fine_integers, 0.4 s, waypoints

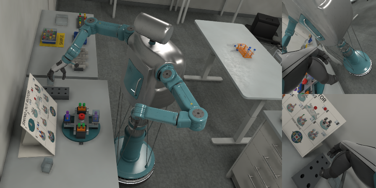R 524 -275 160, -1 0 -100, 100 -7 -1, 55, tips 15 12 125, 21 82 126, 4 82 125. L 240 275 203, 0 0 -100, 36 93 0, 53, tips 15 -13 124, 21 -81 125, 4 -81 125. Base. Camera 894 1137 1329, -46 -61 -64, -87 47 18
52393,-27462,15998,-22982,-21359,121,5515,1476,1211,12459,2066,8227,12552,428,8225,12500,24024,27533,20347,5681,30863,-60,5324,1517,-1289,12439,2149,-8102,12525,430,-8123,12537,0,0,0

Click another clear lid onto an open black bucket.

53257,-42310,9478,-26007,-17585,92,5526,1490,1176,12461,2062,8248,12552,431,8244,12504,24046,27502,20332,5684,30869,-53,5299,1502,-1247,12438,2150,-8139,12524,435,-8178,12537,7,-4,-2
